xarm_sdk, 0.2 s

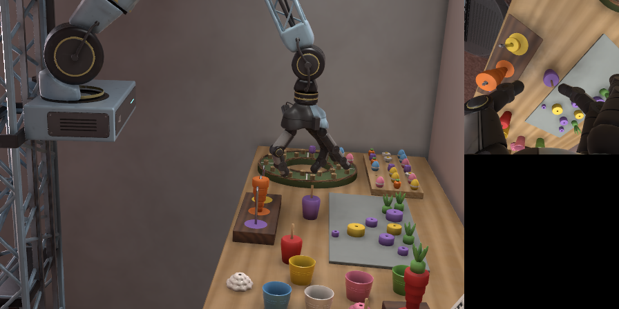R 624 45 134, -1 0 -100, 92 39 -1, 65, tips 0 -46 171, 30 124 157, 0 42 171, -30 121 160. Base. Camera 416 -1494 636, 2 96 -29, 100 -1 3
arm.set_servo_cartesian([623.9, 44.8, 133.6, -179.5, -0.3, 113.1])
arm.set_gripper_position(364)
arm.move_thumb(0.0, -46.2, 171.0)
arm.move_index(30.3, 123.6, 157.4)
arm.move_middle(0.0, 42.4, 171.1)
arm.move_ring(-30.3, 120.9, 160.5)
base.move(0.0, 0.0, 0.0)

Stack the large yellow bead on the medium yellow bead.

arm.set_servo_cartesian([679.5, 19.0, 121.4, -179.7, -0.2, 113.1])
arm.set_gripper_position(349)
arm.move_thumb(0.0, -43.7, 168.5)
arm.move_index(30.3, 124.2, 156.8)
arm.move_middle(0.0, 42.3, 171.2)
arm.move_ring(-30.3, 125.2, 156.6)
base.move(-0.1, 0.0, 0.0)
